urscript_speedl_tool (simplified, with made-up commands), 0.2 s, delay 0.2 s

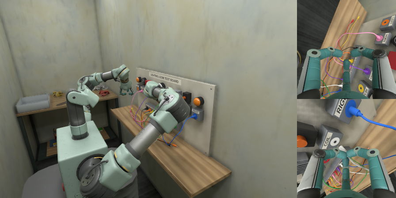R 157 394 919, 62 71 33, -63 70 -34, 2, tips 0 -7 129, 9 3 132, -9 3 132. L -175 357 1240, 1 81 59, 1 -59 81, 23, tips 0 19 133, 16 -10 132, -17 -10 133. Base. Camera 640, -1 31 95, 100 4 0

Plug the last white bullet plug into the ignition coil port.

right: speedl(in_tool([0.001, -0.002, 0.003, 0.00, 0.00, 0.00]), a=5)
right: rq_move(255)
right: set_thumb([0.000, 0.000, 0.000])
right: set_index([0.000, 0.000, 0.000])
right: set_middle([0.000, 0.000, 0.000])
left: speedl(in_tool([0.001, -0.001, -0.002, 0.00, 0.00, 0.00]), a=5)
left: rq_move(214)
left: set_thumb([0.000, 0.000, 0.000])
left: set_index([0.000, 0.000, 0.000])
left: set_middle([0.000, 0.000, 0.000])
set_base([0.000, 0.000, 0.00])
